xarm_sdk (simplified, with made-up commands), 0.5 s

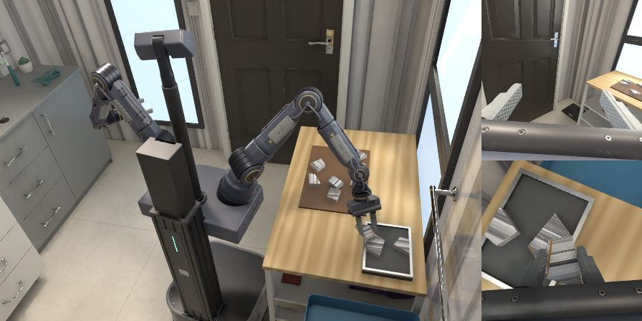R 69 -674 854, -37 -31 -87, -64 77 0, 41. L 274 413 1075, 83 -56 -7, -56 -83 2, 110. Base. Camera -982 -775 2060, 67 38 -64, 42 -90 -10
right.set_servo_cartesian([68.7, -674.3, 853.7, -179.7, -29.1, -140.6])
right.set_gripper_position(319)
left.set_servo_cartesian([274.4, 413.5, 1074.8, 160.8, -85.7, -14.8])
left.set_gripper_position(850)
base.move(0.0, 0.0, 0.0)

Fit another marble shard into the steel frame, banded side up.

right.set_servo_cartesian([14.2, -697.5, 853.7, -179.8, -29.1, -163.3])
right.set_gripper_position(246)
left.set_servo_cartesian([274.3, 413.4, 1074.7, 160.8, -85.7, -14.8])
